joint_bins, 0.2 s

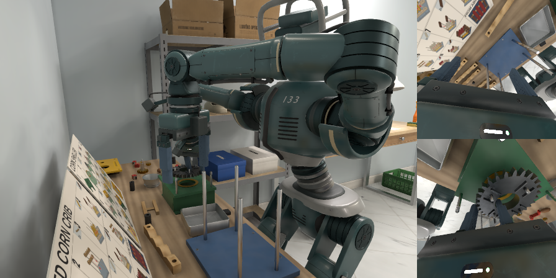R joints 115 49 -123 131 -77 87 27, 291 -236 128, -22 -24 -94, 73 -68 1, 40. L joints 120 32 -106 95 -65 88 -1, 460 129 270, 0 -1 -100, -87 -50 0, 110. Torso joints 372. Base. Camera 648 637 455, -42 -88 -22, -90 43 -2

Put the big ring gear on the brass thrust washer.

121 125 124 127 122 122 132 3 128 128 128 128 128 128 128 255 129 128 128 128
